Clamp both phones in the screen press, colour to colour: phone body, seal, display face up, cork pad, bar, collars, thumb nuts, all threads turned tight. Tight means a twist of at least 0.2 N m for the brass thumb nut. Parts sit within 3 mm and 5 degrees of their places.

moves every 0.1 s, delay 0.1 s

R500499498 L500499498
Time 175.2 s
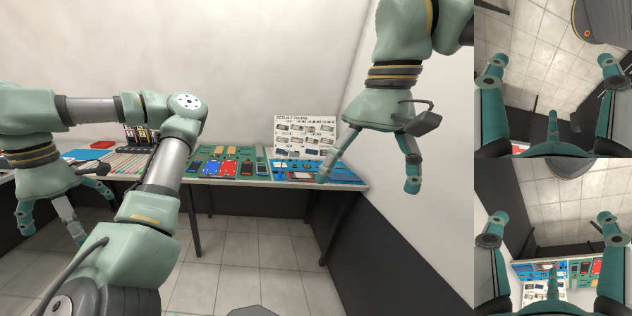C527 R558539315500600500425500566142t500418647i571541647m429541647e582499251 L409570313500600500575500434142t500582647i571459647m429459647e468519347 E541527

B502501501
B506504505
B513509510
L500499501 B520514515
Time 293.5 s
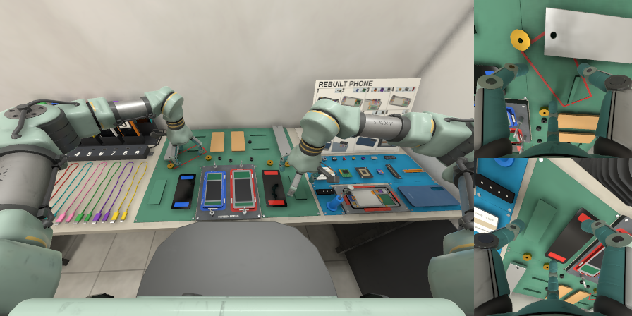C548 R548612326500600500400500497099t500442647i550529646m450529647e614552303 L445624366500600500438500578087t500552647i545474647m455474647e399553314 E500548

L500503499
L500502499
hold
hold
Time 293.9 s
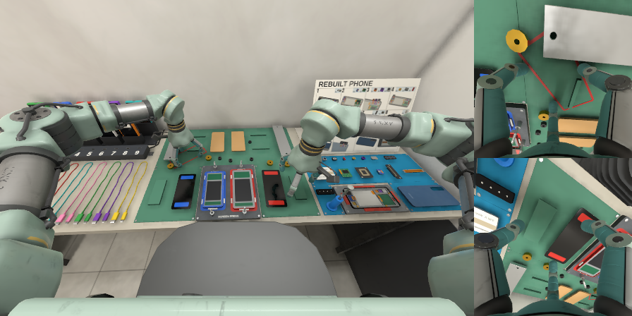C548 R548612326500600500400500497099t500442647i550529646m450529647e614552303 L445626366500600500438500578087t500552647i545474647m455474646e399553314 E500548

hold
Lt500495500i496502500m504502500
hold
Lt500495500
Lt500495500i496502500m504502500
Lt500499500i496502500m504502500
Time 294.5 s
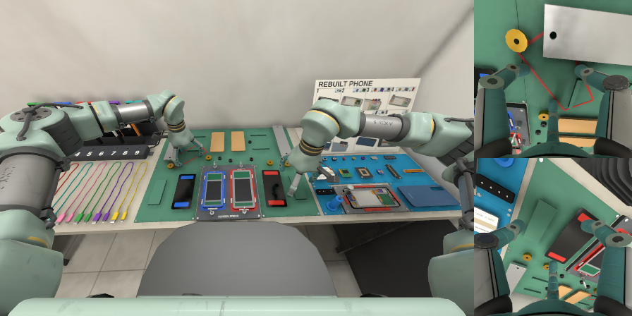C548 R548612326500600500400500497099t500442647i550529647m450529647e614552303 L445626366500600500438500578080t500547647i542475647m459476646e399553314 E500548

Li499500500
Lm504503500
Lt500498500i498502500m502502500
Lt500496500i495503500m504503500
hold
Lt500496499
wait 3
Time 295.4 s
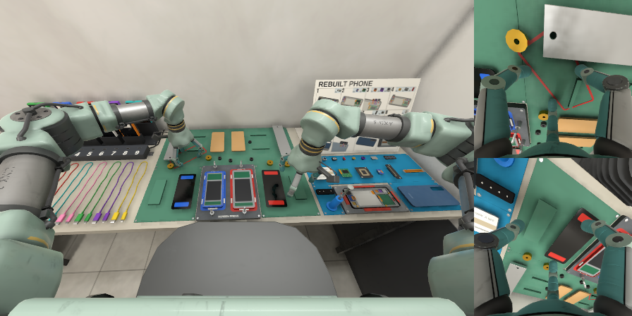C548 R548612326500600500400500497099t500442647i550529647m450529647e614552303 L445626366500600500438500578078t500548647i540476647m460476647e399553314 E500548

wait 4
L499499499
L499498499
L499497499501500499500
L500496500501500498500
L501495500502500497500
L501496500502500497500
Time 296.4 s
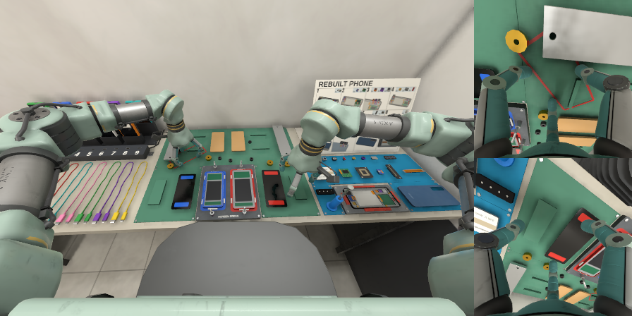C548 R548612326500600500400500497099t500442647i550529646m450529647e614552303 L445625366501600500438500578076t500548647i538476647m461476647e398553313 E500548

L501497499502500498500
L500498499
hold
hold
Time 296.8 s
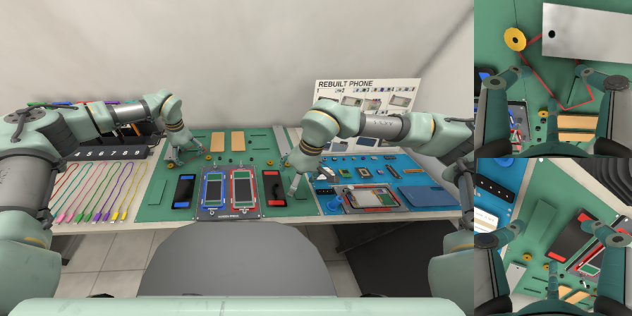C548 R548612326500600500400500497099t500442647i550529646m450529647e614552303 L445625366503600502438500578076t500548647i538476647m461476647e397553312 E500548

hold
L501497500501500498500
L502496501502500496500
L505496503502500496500
L507496504503500496500
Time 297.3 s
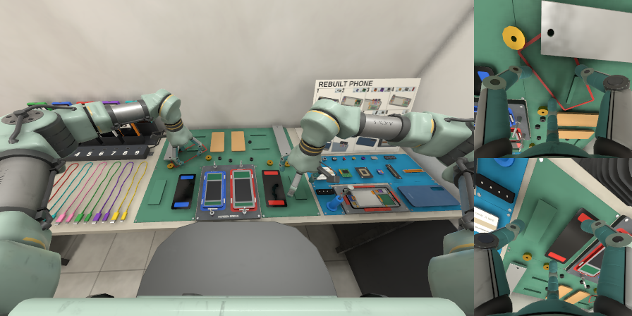C548 R548612326500600500400500497099t500442647i550529647m450529647e614552303 L446624367506600504438501578076t500548647i538476647m461476647e396554312 E500548

L510496507503500497500
L512496508503500496500
L514496511
L516497511502500497500
